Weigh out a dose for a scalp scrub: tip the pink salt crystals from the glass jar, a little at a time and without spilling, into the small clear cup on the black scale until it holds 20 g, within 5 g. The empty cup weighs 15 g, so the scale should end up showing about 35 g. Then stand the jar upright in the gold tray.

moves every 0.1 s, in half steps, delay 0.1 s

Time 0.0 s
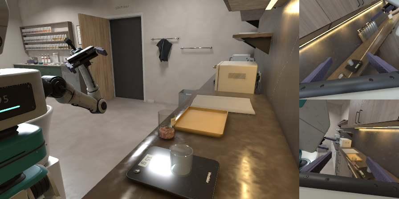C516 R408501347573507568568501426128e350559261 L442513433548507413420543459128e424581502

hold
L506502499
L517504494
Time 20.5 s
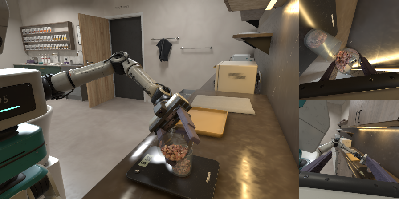C516 R408501347573507568568501426128e350559261 L516555338510518402565424493064e468517461

hold
hold
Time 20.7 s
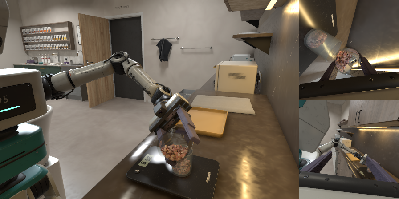C516 R408501347573507568568501426128e350559261 L516555338510518402565424493064e468517461

hold
hold
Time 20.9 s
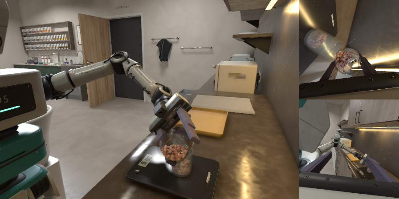C516 R408501347573507568568501426128e350559261 L516555338510518402565424493064e468517461

L499504496507500496500
L497508495515500493500
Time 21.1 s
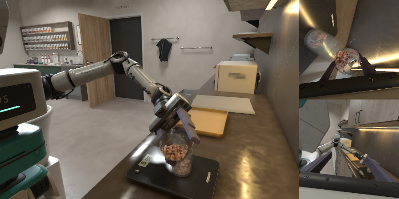C516 R408501347573507568568501426128e350559261 L516556338510518402565424493064e468517461

L496512493524500490500
L496516493532500489500
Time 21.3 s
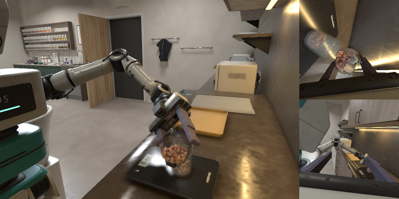C516 R408501347573507568568501426128e350559261 L516557337511525404562423487064e467515459

L497512495532500487500e485452469
L497510497528500490500e493482489
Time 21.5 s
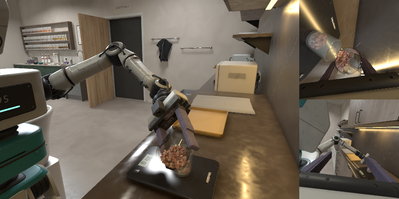C516 R408501347573507568568501426128e350559261 L516559336512536408559422477064e465508455

L498508498524500490500e501500496
L500506498524500490500e503504495
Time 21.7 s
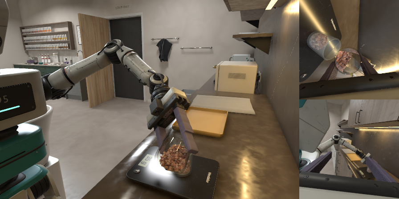C516 R408501347573507568568501426128e350559261 L515560336513545412556423469064e464505453

L500504498524500490500e505508495
L500498498526502488500e507514494
